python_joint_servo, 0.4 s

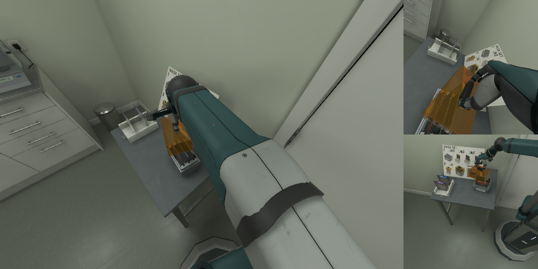R joints -95 22 75 46 7, -13 630 244, -7 -1 -100, 0 100 -1, 28, tips 16 16 124, 16 75 125, 6 45 63. Torso joints 529. Base. Head 71 50. Camera -34 246 626, 21 61 -77, 94 -33 0
arm.servo_j([-1.658, 0.390, 1.314, 0.797, 0.114])
arm.gripper.move(0.028)
arm.move_thumb(0.016, 0.016, 0.124)
arm.move_index(0.016, 0.075, 0.125)
arm.move_middle(0.006, 0.045, 0.063)
torso.move(0.529)
base.move(0.000, 0.000, 0.000)
head.move(1.238, 0.872)

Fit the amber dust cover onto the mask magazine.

arm.servo_j([-1.658, 0.390, 1.312, 0.799, 0.114])
arm.gripper.move(0.013)
arm.move_thumb(0.018, 0.043, 0.118)
arm.move_index(0.018, 0.050, 0.119)
base.move(0.093, 0.006, 0.144)
